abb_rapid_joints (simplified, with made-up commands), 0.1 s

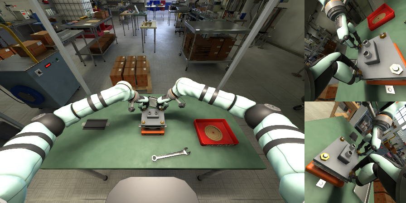R joints 67 43 -61 89 107 -67 -9, 504 -56 123, 0 -2 -100, 20 98 -2, 5, tips 12 28 103, 13 53 105, 6 38 53. L joints 59 40 -53 97 84 -71 25, 507 48 123, 0 1 -100, -56 83 1, 6, tips 13 -26 104, 13 -51 105, 6 -38 52. Torso joints 290. Base. Head 0 42. Camera 119 1 599, 69 0 -73, 0 -100 0
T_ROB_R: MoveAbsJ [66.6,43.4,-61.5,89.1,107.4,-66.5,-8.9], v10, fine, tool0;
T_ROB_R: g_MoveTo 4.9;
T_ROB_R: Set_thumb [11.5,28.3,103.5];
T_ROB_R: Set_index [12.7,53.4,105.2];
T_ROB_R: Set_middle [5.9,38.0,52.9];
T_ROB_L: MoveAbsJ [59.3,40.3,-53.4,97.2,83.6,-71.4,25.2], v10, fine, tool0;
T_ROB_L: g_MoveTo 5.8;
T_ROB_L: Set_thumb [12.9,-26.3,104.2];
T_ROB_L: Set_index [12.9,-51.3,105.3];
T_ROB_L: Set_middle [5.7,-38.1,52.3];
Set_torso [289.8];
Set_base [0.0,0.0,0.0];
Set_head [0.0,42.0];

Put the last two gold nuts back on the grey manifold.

T_ROB_R: MoveAbsJ [67.1,46.9,-65.7,99.5,84.2,-60.5,28.2], v500, fine, tool0;
T_ROB_R: g_MoveTo 0.0;
T_ROB_R: Set_thumb [14.2,36.0,101.2];
T_ROB_R: Set_index [14.0,44.6,102.8];
T_ROB_R: Set_middle [5.8,38.0,52.8];
T_ROB_L: MoveAbsJ [61.4,38.1,-52.0,86.7,106.2,-75.2,-10.6], v500, fine, tool0;
T_ROB_L: g_MoveTo 0.0;
T_ROB_L: Set_thumb [13.3,-35.1,101.8];
T_ROB_L: Set_index [13.7,-43.0,102.7];
T_ROB_L: Set_middle [5.7,-37.7,52.9];
